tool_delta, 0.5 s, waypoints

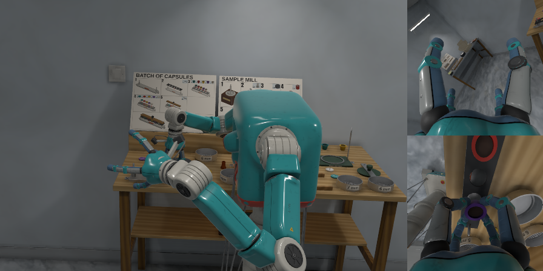R -95 766 1864, -1 100 2, 58 -1 81, 28, tips 0 -20 123, 20 0 122, 0 21 123, -20 0 123. L -161 459 1132, -72 7 69, 69 -2 72, 126, tips 0 73 123, 73 0 123, 0 -73 123, -73 0 123. Base. Camera 844, 1 32 95, 100 -4 0

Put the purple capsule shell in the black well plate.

R498495510497504469501t500499501i501500501m500500501r499500501 L500500500 B500500500
